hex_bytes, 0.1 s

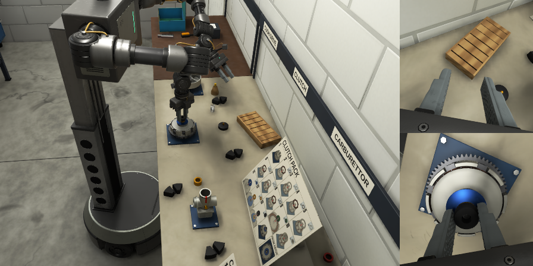R -58 1000 1269, 0 100 0, 73 0 68, 29. L 170 896 1466, 63 64 -44, -57 0 -82, 40. Base. Camera 1105, 2 65 76, 100 -3 0

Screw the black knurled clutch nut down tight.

8008008008007FFA55D2E800800800800800800A1E800800800
